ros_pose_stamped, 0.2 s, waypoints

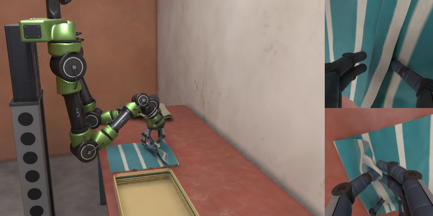R 469 -104 907, 0 3 -100, -99 17 1, 0, tips 0 -7 145, 12 5 147, -12 3 147. L 474 63 833, -40 -12 -91, 90 14 -42, 40, tips 0 29 145, 12 -28 147, -12 -28 147. Base. Camera 125 -1623 1539, 23 93 -28, 97 -24 0
right_pose: {position: {x: 0.4691, y: -0.1041, z: 0.9067}, orientation: {x: -0.644, y: 0.765, z: 0.013, w: 0.011}}
right_gripper: {position: 0.0000}
right_thumb: {thumb_x: 0.0000, thumb_y: -0.0066, thumb_z: 0.1454}
right_index: {index_x: 0.0115, index_y: 0.0045, index_z: 0.1474}
right_middle: {middle_x: -0.0115, middle_y: 0.0030, middle_z: 0.1466}
left_pose: {position: {x: 0.4735, y: 0.0628, z: 0.8331}, orientation: {x: -0.632, y: -0.745, z: 0.178, w: 0.118}}
left_gripper: {position: 0.0401}
left_thumb: {thumb_x: 0.0000, thumb_y: 0.0293, thumb_z: 0.1455}
left_index: {index_x: 0.0115, index_y: -0.0283, index_z: 0.1470}
left_middle: {middle_x: -0.0115, middle_y: -0.0275, middle_z: 0.1469}
base: {forward: 0.0000, left: 0.0000, turn_left: 0.000}

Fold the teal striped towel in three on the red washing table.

right_pose: {position: {x: 0.4691, y: -0.1041, z: 0.9068}, orientation: {x: -0.644, y: 0.765, z: 0.013, w: 0.011}}
right_thumb: {thumb_x: 0.0000, thumb_y: 0.0170, thumb_z: 0.1317}
right_index: {index_x: 0.0115, index_y: -0.0163, index_z: 0.1363}
right_middle: {middle_x: -0.0115, middle_y: -0.0153, middle_z: 0.1362}
left_pose: {position: {x: 0.4604, y: 0.0627, z: 0.8325}, orientation: {x: -0.631, y: -0.745, z: 0.179, w: 0.119}}
left_gripper: {position: 0.0402}
left_thumb: {thumb_x: 0.0000, thumb_y: 0.0293, thumb_z: 0.1454}
left_index: {index_x: 0.0115, index_y: -0.0284, index_z: 0.1469}
left_middle: {middle_x: -0.0115, middle_y: -0.0276, middle_z: 0.1468}
base: {forward: 0.0002, left: 0.0000, turn_left: 0.000}
